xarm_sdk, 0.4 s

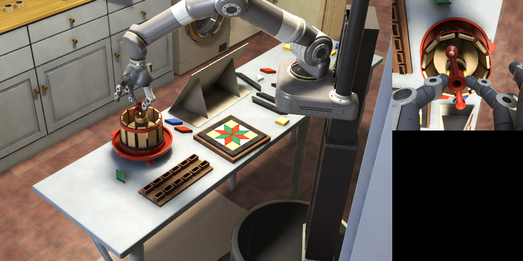R 677 102 1005, 2 -1 -100, 86 -51 3, 24, tips 0 -26 175, 30 94 176, 0 21 178, -30 103 173. Base. Camera 155 1807 2147, 14 -80 -58, -98 -18 1
arm.set_servo_cartesian([676.9, 101.8, 1005.3, 178.4, 0.0, 59.6])
arm.set_gripper_position(132)
arm.move_thumb(0.0, -25.8, 175.5)
arm.move_index(30.3, 94.3, 176.1)
arm.move_middle(0.0, 21.1, 177.7)
arm.move_ring(-30.3, 102.9, 173.5)
base.move(0.0, 0.0, 0.0)

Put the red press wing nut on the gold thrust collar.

arm.set_servo_cartesian([677.1, 100.8, 1001.2, 178.3, -0.1, 26.7])
arm.set_gripper_position(49)
arm.move_thumb(0.0, -10.5, 170.4)
arm.move_index(30.3, 94.1, 176.2)
arm.move_middle(0.0, -0.9, 169.5)
arm.move_ring(-30.3, 108.9, 169.4)
base.move(0.1, 0.0, 0.0)
